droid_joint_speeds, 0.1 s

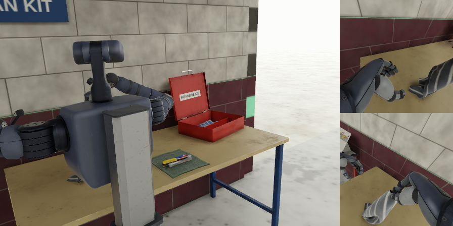R joints 78 52 -52 128 65 -83 67, 492 -125 367, 15 31 -94, 98 11 19, 0, tips 16 40 125, 22 49 125, 8 48 126, -13 47 121, -28 49 109. L joints 88 55 -94 102 100 -35 42, 563 115 231, -20 -63 -75, -97 23 6, 53, tips 15 -13 124, 21 -81 126, 4 -81 125, -13 -81 121, -28 -84 109. Torso joints 733. Base. Camera -832 430 697, 74 -62 -25, -65 -76 -4

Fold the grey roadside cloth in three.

[0.17, -0.11, 0.08, -0.19, 0.03, -0.04, -0.10, 1.00, 0.000, 0.000, 0.000, 0.000, 0.000, 0.000, 0.000, 0.000, 0.000, 0.000, 0.000, 0.000, 0.000, 0.000, 0.000, -0.20, 0.11, 0.18, 0.10, 0.31, 0.23, -0.20, 0.44, 0.000, 0.000, 0.000, 0.000, 0.000, 0.000, 0.000, 0.000, 0.000, 0.000, 0.000, 0.000, 0.000, 0.000, 0.000, 0.000, 0.000, 0.000, 0.00]
